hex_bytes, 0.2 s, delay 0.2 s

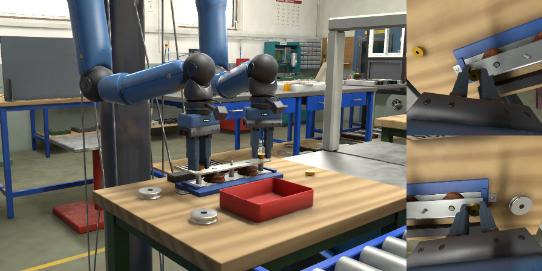R -10 247 1026, 0 100 0, -71 0 -70, 25. L 155 247 1152, 0 100 0, -99 0 -12, 25. Base. Camera 1191, 0 17 99, 100 0 0

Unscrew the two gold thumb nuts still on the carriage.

7F97FF7FF800800800943800800800800800800943800800800
